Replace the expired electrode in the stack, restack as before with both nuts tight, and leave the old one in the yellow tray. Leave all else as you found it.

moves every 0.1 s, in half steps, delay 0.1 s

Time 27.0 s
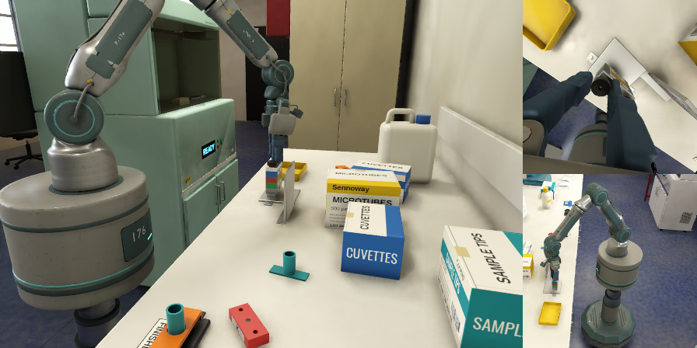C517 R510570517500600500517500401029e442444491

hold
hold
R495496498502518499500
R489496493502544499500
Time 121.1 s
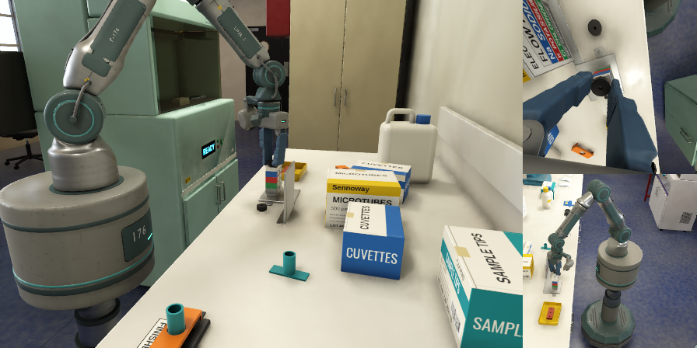C517 R504570510500600500442500581028e438441488

R510496499502630499500
R511496494502630499500
R510496492500630500500
R509496488500630500500
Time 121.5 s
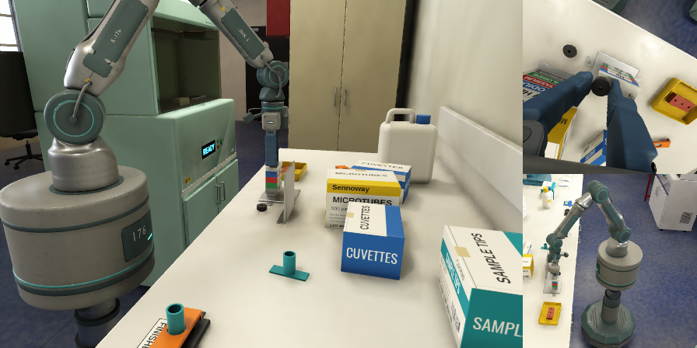C517 R507570511500600500526500597028e440442488

R507496485500630500500
R505496483500630500500
R502496482500630500500
R498496482500630500500
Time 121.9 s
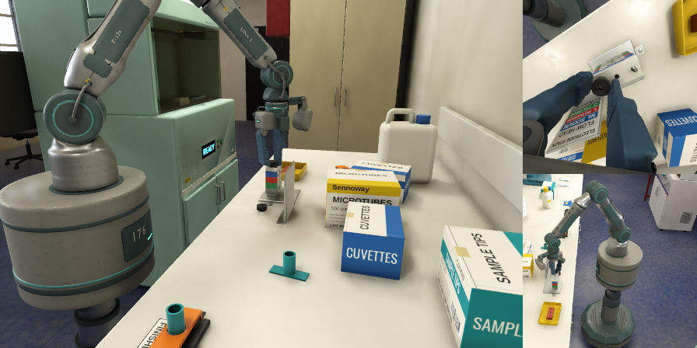C517 R509570509500600501591500542028e441443487

R495496480500628500500
R491496482500628500500
R490496482500626500500
R489496487500608500500
